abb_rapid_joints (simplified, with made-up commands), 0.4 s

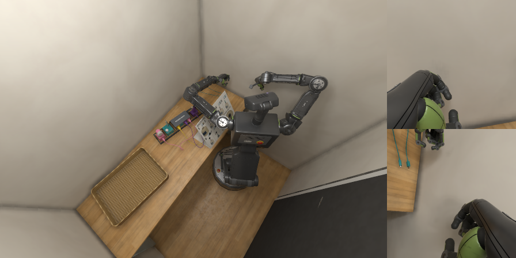R joints 146 22 -109 115 105 -77 55, 381 -62 339, 1 -38 -93, 92 38 -14, 9, tips 17 30 106, 18 64 108, 6 44 74, -10 40 66, -22 39 60. L joints 119 55 -136 97 -1 18 134, 549 177 195, 2 -61 -79, -89 35 -29, 10, tips 17 -29 106, 17 -65 108, 6 -43 74, -10 -40 66, -21 -39 60. Torso joints 445. Base. Camera -574 283 1449, 44 11 -89, 11 -99 -7
T_ROB_R: MoveAbsJ [146.1,22.2,-108.9,114.9,104.6,-77.0,55.2], v10, fine, tool0;
T_ROB_R: g_MoveTo 8.8;
T_ROB_R: Set_thumb [17.3,30.0,106.1];
T_ROB_R: Set_index [17.6,64.0,107.7];
T_ROB_R: Set_middle [6.1,43.6,73.7];
T_ROB_R: Set_ring [-9.6,39.7,65.6];
T_ROB_R: Set_little [-21.5,39.3,59.6];
T_ROB_L: MoveAbsJ [118.6,54.7,-136.4,96.7,-0.9,17.7,134.3], v10, fine, tool0;
T_ROB_L: g_MoveTo 9.5;
T_ROB_L: Set_thumb [17.4,-29.5,106.3];
T_ROB_L: Set_index [17.4,-64.6,108.3];
T_ROB_L: Set_middle [6.2,-43.4,74.0];
T_ROB_L: Set_ring [-10.0,-40.2,65.9];
T_ROB_L: Set_little [-21.4,-38.9,59.6];
Set_torso [444.8];
Set_base [0.0,0.0,0.0];

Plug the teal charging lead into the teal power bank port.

T_ROB_R: g_MoveTo 9.0;
T_ROB_R: Set_index [17.3,63.7,107.6];
T_ROB_R: Set_middle [5.7,44.1,73.5];
T_ROB_R: Set_ring [-9.6,40.0,65.1];
T_ROB_R: Set_little [-21.4,39.3,59.7];
T_ROB_L: MoveAbsJ [110.0,50.2,-139.4,87.4,1.1,19.0,135.6], v300, fine, tool0;
T_ROB_L: Set_thumb [17.3,-29.6,106.3];
T_ROB_L: Set_index [17.0,-64.1,108.2];
T_ROB_L: Set_middle [6.2,-43.5,74.2];
T_ROB_L: Set_ring [-10.1,-40.1,65.8];
T_ROB_L: Set_little [-20.7,-39.1,59.9];
Set_base [0.1,0.1,0.0];
